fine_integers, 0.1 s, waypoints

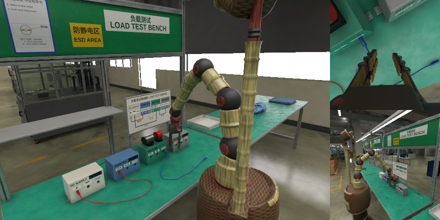R 478 -289 112, 4 -4 -100, -71 -70 0, 43. Base. Camera -75 889 785, 45 -85 -29, -89 -46 -3
47815,-28878,11193,28780,-12111,859,4259,0,0,0

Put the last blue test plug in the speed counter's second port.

36969,-34008,11154,22697,-21475,300,4258,20,-4,2
